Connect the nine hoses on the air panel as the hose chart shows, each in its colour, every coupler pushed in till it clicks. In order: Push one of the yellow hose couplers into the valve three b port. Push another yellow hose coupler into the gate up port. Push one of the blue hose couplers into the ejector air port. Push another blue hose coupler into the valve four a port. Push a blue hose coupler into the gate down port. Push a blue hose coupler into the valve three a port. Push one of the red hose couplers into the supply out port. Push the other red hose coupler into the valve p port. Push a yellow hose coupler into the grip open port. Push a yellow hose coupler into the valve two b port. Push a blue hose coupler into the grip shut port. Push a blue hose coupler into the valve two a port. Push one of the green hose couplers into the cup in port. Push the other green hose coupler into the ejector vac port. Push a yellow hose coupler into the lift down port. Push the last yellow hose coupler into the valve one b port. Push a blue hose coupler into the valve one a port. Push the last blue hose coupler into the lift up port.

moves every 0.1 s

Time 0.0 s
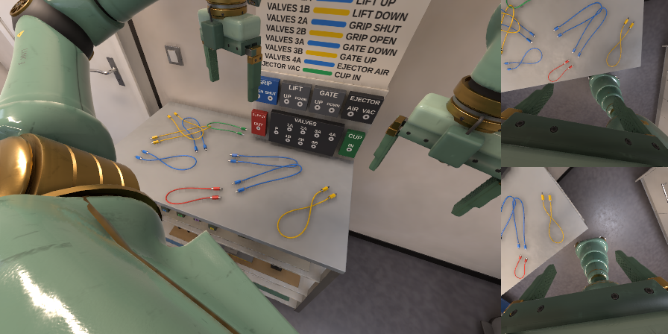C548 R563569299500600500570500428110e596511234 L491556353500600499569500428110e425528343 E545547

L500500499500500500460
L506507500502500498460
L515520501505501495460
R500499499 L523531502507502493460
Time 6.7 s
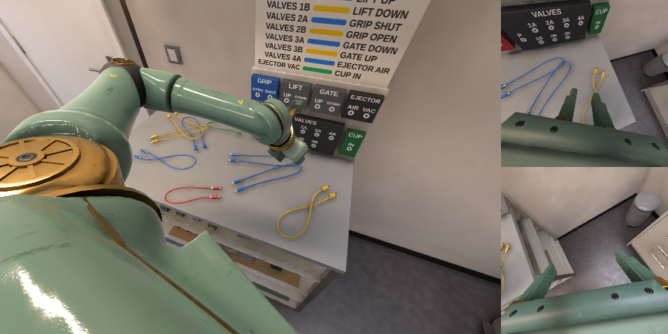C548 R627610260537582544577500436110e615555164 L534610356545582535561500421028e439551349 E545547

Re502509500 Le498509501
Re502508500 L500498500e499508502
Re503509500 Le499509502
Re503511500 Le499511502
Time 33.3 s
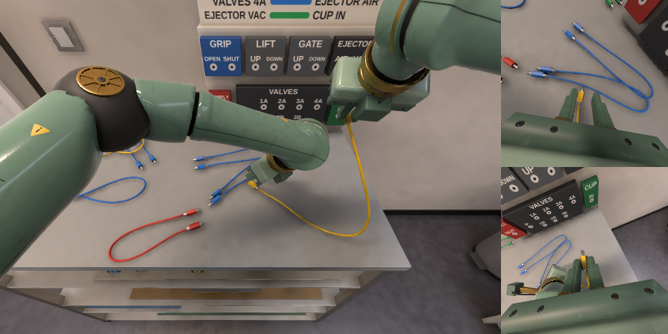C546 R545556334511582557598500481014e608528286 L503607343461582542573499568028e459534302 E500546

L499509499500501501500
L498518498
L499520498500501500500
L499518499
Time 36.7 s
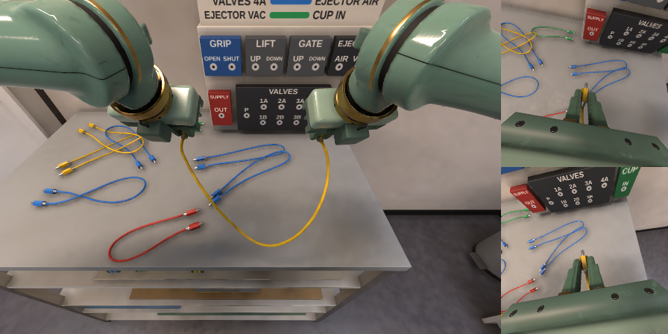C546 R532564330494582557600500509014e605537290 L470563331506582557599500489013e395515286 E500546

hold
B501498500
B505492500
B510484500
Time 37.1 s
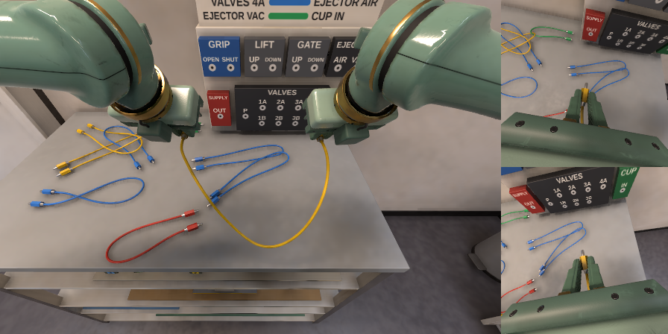C546 R532563330495582557600500509014e605537289 L470563331507582557599500489013e395515286 E500546

B515476500
B518470500
B520467500
B520467500
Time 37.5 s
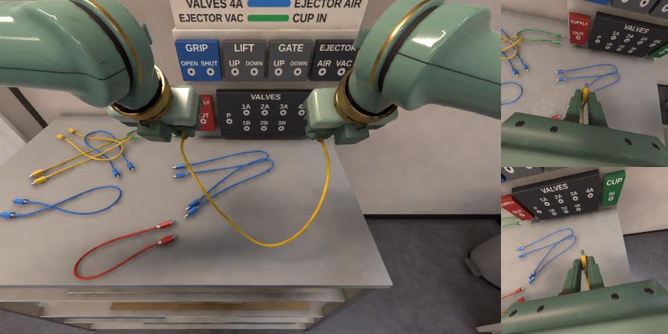C546 R532564330494582557600500509014e603537288 L470563331506582557599500489013e393515285 E500546

B518470500
B515475500
B511481500
B506490500
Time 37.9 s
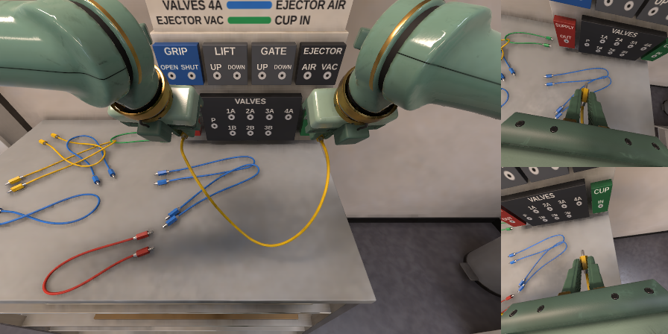C546 R532564330494582557600501509014e604537289 L470564331506582557599500489013e394514286 E500546

hold
hold
hold
hold
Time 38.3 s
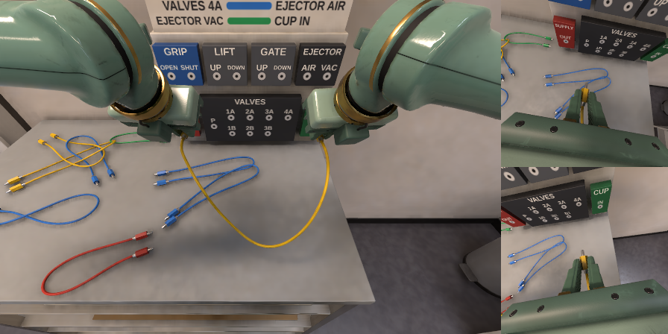C546 R532564330495582557600500509014e605537290 L470563331506582557599500489013e395515286 E500546

hold
hold
hold
hold
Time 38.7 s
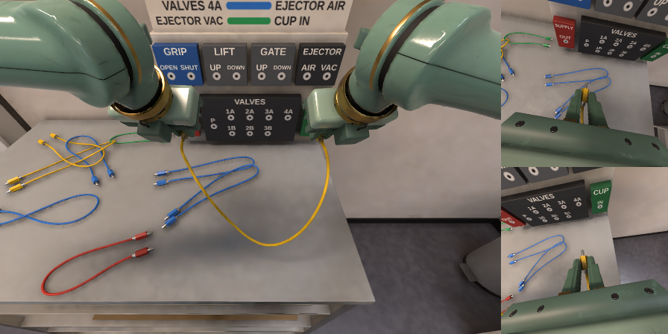C546 R532564330494582557600500509014e605537290 L470563331506582557599500489013e395515286 E500546

hold
hold
hold
R488501512500502500500 L498497507
R476503525500504500500 L496495515
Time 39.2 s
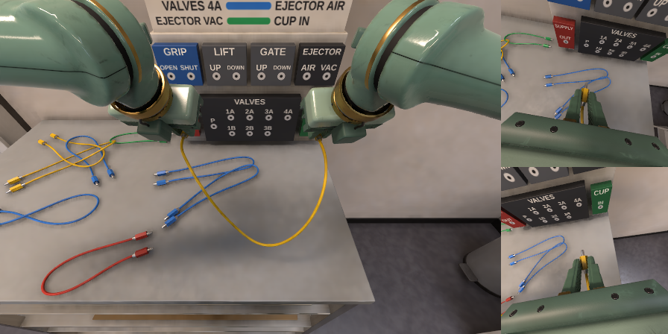C546 R530564332495582557600500508014e602537292 L470563332506582557599500489013e395515287 E500546

R469508534500505500500 L494494520
R468514538501505500500 L494493521
R474524539501504500500 L495492521
R481534537501503500500 L495492522500499500500
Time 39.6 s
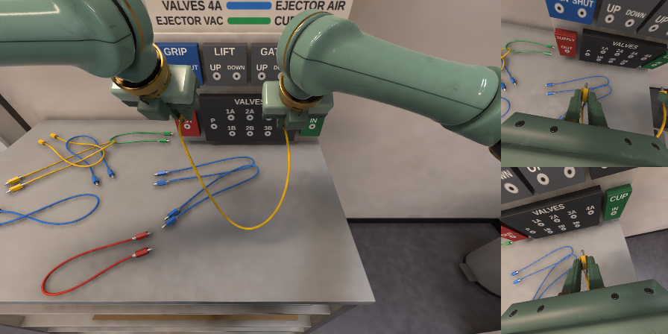C546 R518571349500583556600500500014e587542300 L468560341506582557599500489013e395516287 E500546

R489542533 L495492522
R496546529 L495492520
R499546527 L496493517
R500544526 L496494516
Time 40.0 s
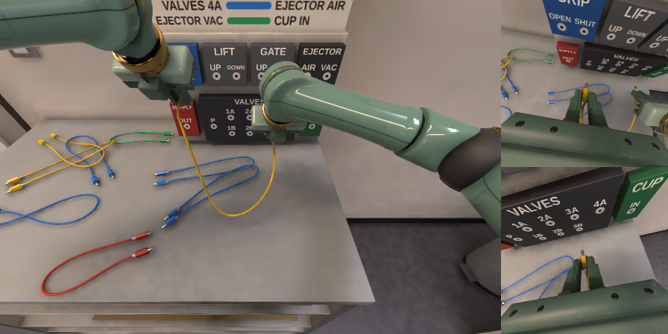C546 R515590362501582557600500499014e579555301 L466557351506582557599500490013e397517289 E500546

R500537525 L496494515
R501530524 L497494513
R501522522 L498495511
R501515518 L498496509
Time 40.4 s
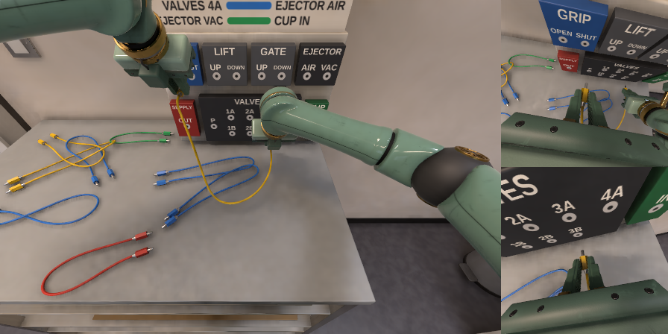C546 R515604373501582557600500499014e574562300 L464555357506582557599500490013e398518290 E500546

R500508510
L499499500
hold
hold
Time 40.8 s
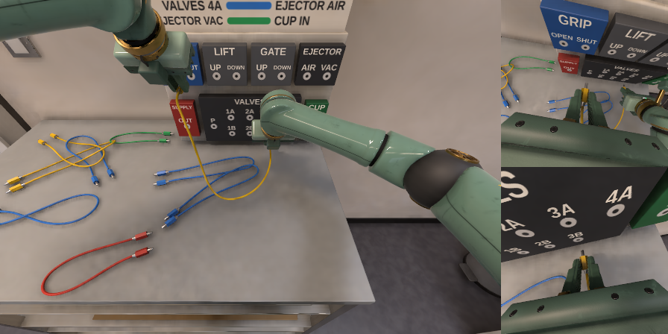C546 R515606376501582557600500499014e573563300 L464555358506582557599500490013e399518290 E500546

hold
R500499500
R500499500
L501499499
L502499499
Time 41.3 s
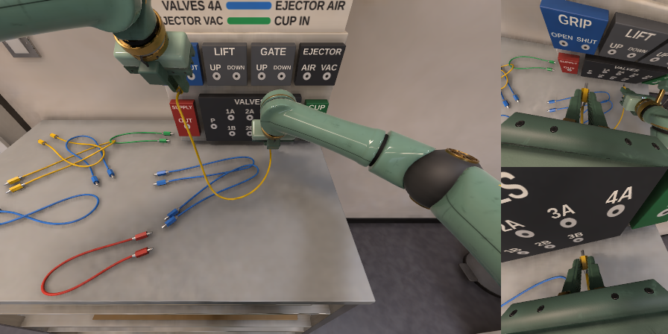C546 R515606376501582557600500499014e573563300 L464555358506582557599500490013e399518290 E500546

hold
hold
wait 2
R500499501
R499499503
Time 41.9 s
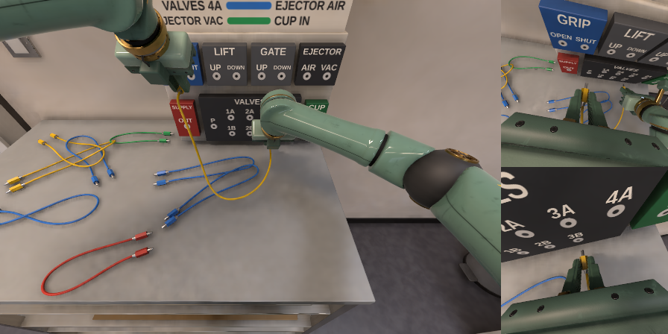C546 R515606376501582557600500499014e572563300 L464555358506582557599500490013e399518290 E500546

R499499504
R499498505
R499498505
R499499504
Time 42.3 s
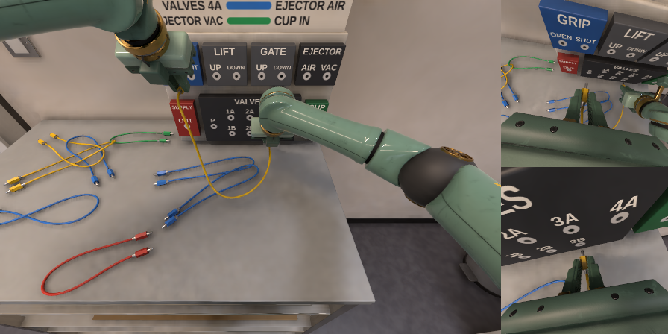C546 R515606379501582557600500499014e570563301 L464555358506582557599500490013e399518290 E500546

R499499505
R499498505500499500500
R500498505
R500499505
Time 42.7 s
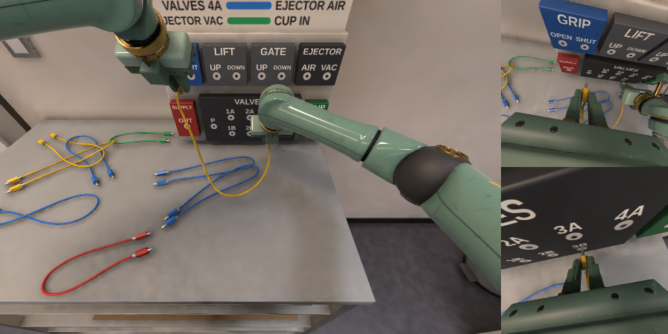C546 R514606381500582557600500500014e568562301 L464555358506582557599500490013e399518290 E500546

R500499505
R500499505
R500499506
R500499506
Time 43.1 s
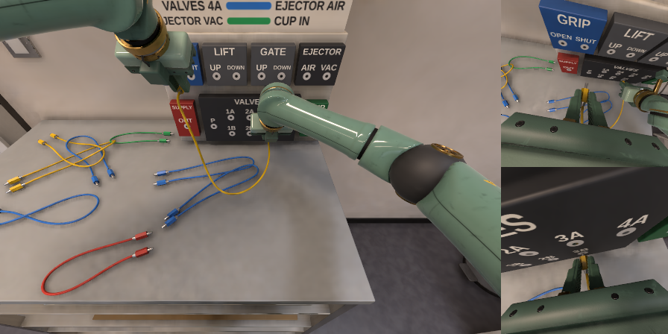C546 R514606383500583556600500500014e566562302 L464555358506582557599500490013e399518290 E500546

R500499507
R500499508
R500499507
hold
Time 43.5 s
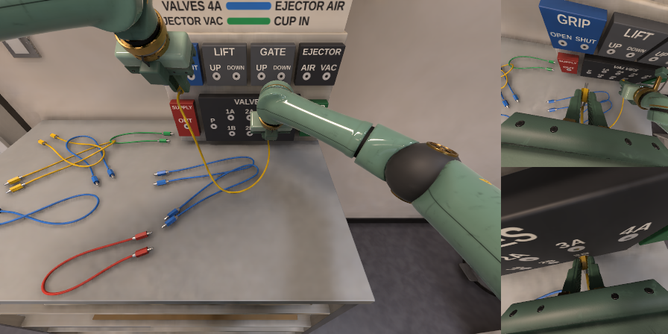C546 R514606385500583556600500500014e565561302 L464555358506582557599500490013e399518290 E500546

R500499502
R500499501
R500499500
hold
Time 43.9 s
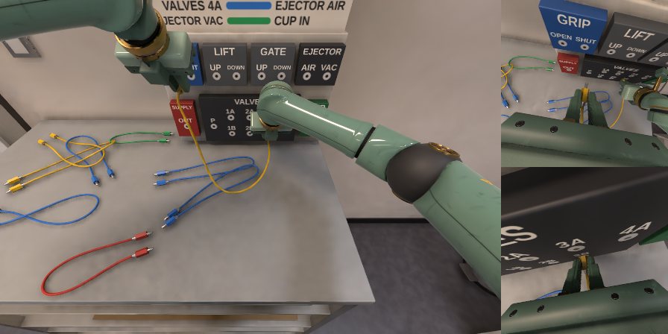C546 R514606384500583556600500500014e565561302 L464555358506582557599500490013e399518290 E500546

hold
R500499500500500500515
hold
hold
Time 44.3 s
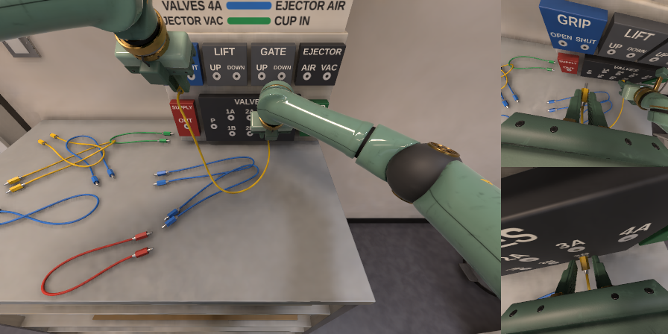C546 R514606385501583556600500500029e565561302 L464555358506582557599500490013e399518290 E500546

hold
R500493495
R500480487
R500467480
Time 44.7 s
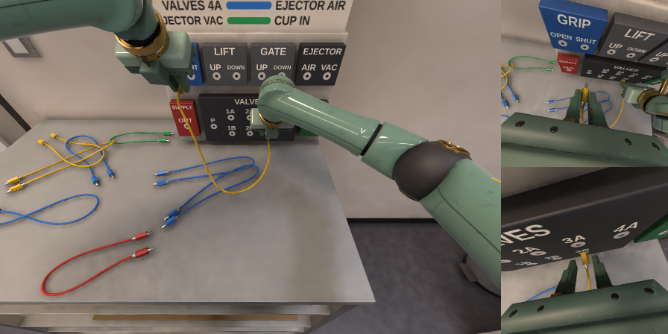C546 R514600381500582557600500500029e568560302 L464555358506582557599500490013e399518290 E500546

R501459475
R501454472e518479501 L505499500500499500500
R500453470e514474502 L515500502
R503454470 L525500504500499500500
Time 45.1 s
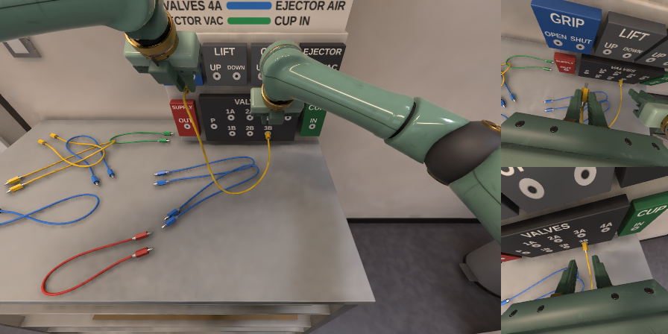C546 R514583370500582557600500500029e575552302 L467555359506582557600500491013e402517292 E500546

R508456469 L531500504500498500500
R516461467499500500500 L534500504501498500500
R527469466499499500500 L536500505501498500500
R538480468499498500500 L538500505500498500500
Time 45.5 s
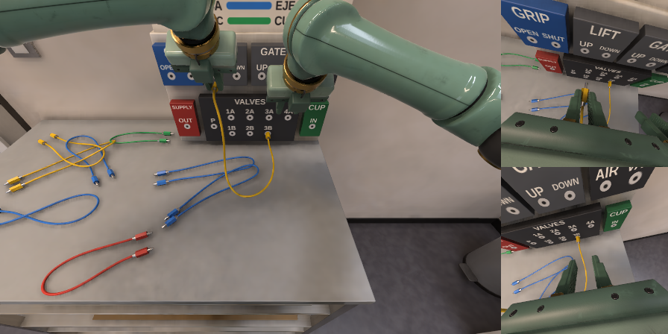C546 R523565354499582557600500501029e587542300 L484556361503582557600500494013e416515297 E500546

R545491471499498500500 L538501506500498500500
R547497472500498500500 L536501507501498500500
R548499473500497499500 L534501508
R548499474499497499500 L531502510501499500500
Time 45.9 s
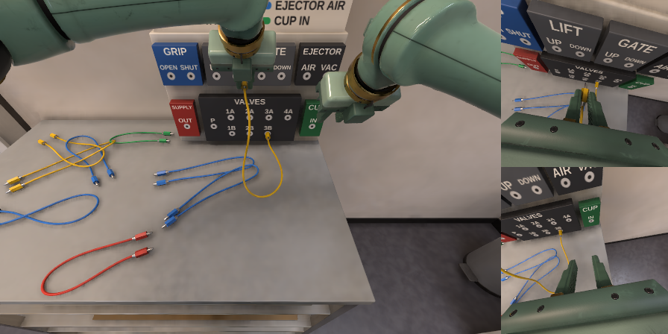C546 R543564343497581558600500506029e607542288 L500557365501582557600501497013e432515300 E500546

R546500475499498500500 L526503514500498499500
R542501477499498500500 L519503516
R537500480 L513504517501500500500
R531499483499499499500 L508504517501500500500
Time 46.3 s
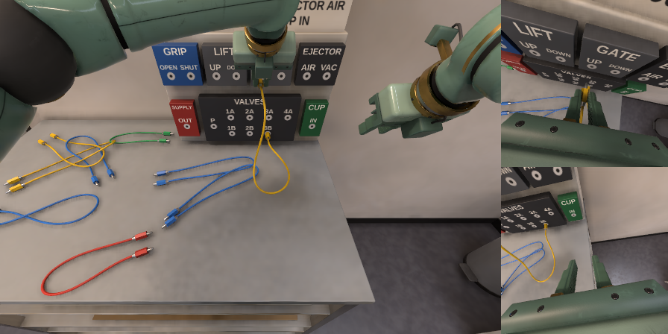C546 R561564333495582557600500508029e623543272 L508559372501582557600500499013e445519302 E500546

R525499486 L504503516
R518500490500499500500 L501502512
R508500495
hold
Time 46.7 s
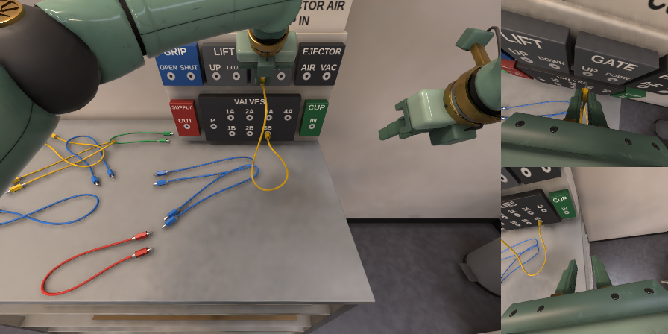C546 R567564330494582557600500510029e629543262 L509560376501582557600500499013e450521302 E500546

hold
hold
L500499500
hold
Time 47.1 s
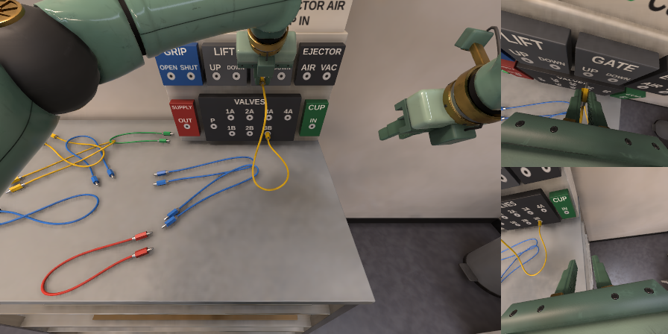C546 R567564330494582557600500510029e629543263 L509559376501582557600500499013e450521302 E500546

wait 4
R501500500
hold
hold
hold
L500500500
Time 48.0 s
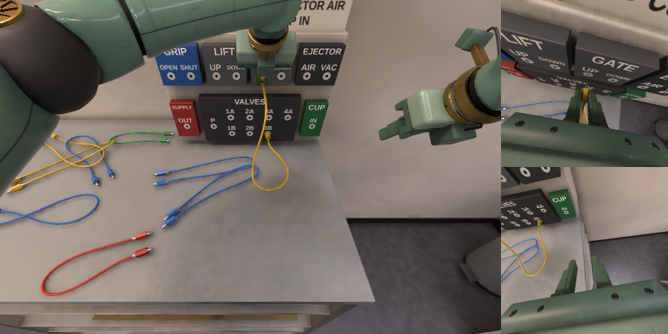C546 R567564330494582557600500510029e629543262 L509559376501582557600500499013e450521302 E500546

L500501502
L499501504
L499500505
L500500505
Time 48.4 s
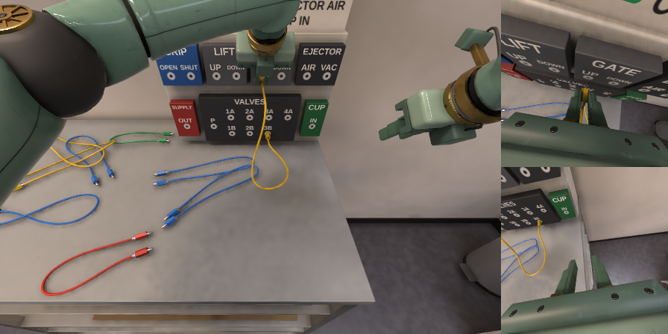C546 R567564330494582557600500510029e629543262 L509560378501582557600500499013e451522302 E500546

L500501505501501500500
L500501505
L500500505
L500499505
